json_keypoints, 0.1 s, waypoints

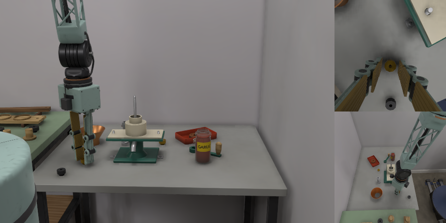R 521 -520 33, 0 0 -100, -99 -13 0, 39. Base. Camera -550 45 512, 72 -64 -27, -66 -75 -1
{"arm": {"points": [521.0, -519.7, 153.0, 550.5, -516.2, 33.0, 491.6, -523.8, 33.0]}, "base": [0.0, 0.0, 0.000]}

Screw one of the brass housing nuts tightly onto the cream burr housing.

{"arm": {"points": [520.6, -520.0, 153.3, 531.0, -518.8, 33.3, 510.7, -521.1, 33.3]}}
